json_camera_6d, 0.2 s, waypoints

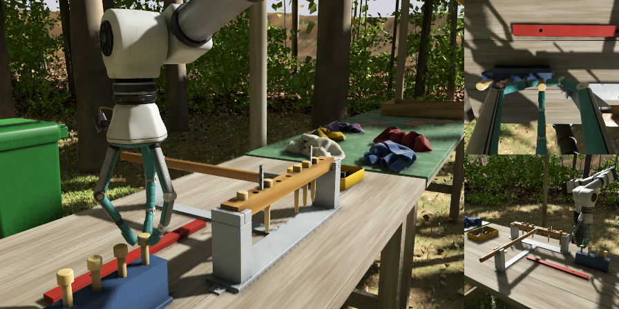R -135 124 628, 1 98 21, 90 -10 43, 21, tips 0 -16 199, 15 9 199, -15 8 199. Base. Camera 369, -1 -98 -21
{"arm": {"position": [-0.135, 0.124, 0.628], "rotation": [-0.437, -0.181, 0.881, 0.899, -0.103, 0.425], "gripper": 0.021, "thumb": [0.000, -0.016, 0.199], "index": [0.015, 0.009, 0.199], "middle": [-0.015, 0.008, 0.199]}, "base": [0.000, 0.000, 0.000]}

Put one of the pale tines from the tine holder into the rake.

{"arm": {"position": [-0.136, 0.110, 0.624], "rotation": [-0.438, -0.187, 0.880, 0.899, -0.107, 0.424], "gripper": 0.002, "thumb": [0.000, -0.011, 0.199], "index": [0.011, 0.007, 0.198], "middle": [-0.010, 0.005, 0.198]}, "base": [0.000, 0.000, 0.000]}
